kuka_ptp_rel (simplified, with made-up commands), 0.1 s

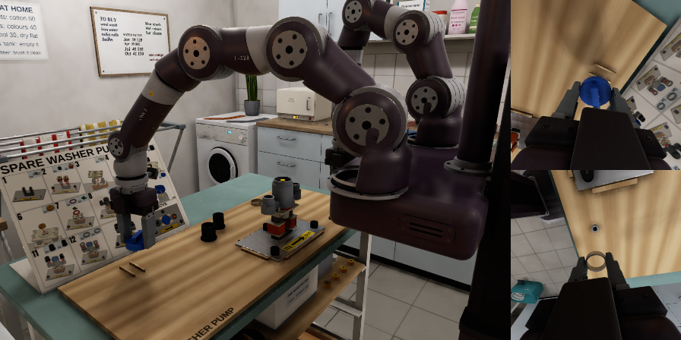R joints 11 23 34 122 5 1 -106, 308 -238 100, -1 0 -100, 100 0 -1, 37. L joints 16 48 30 60 -1 41 89, 531 330 90, 0 1 -100, 97 26 1, 57. Torso joints 827. Base. Camera -159 744 482, 61 -74 -29, -77 -63 -1

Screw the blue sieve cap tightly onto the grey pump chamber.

R: GRIP(24.1)
L: PTP_REL {A1 -1.92, A2 -4.44, A3 1.76, A4 4.04, A5 0.04, A6 -1.55, A7 3.19}
L: GRIP(47.7)
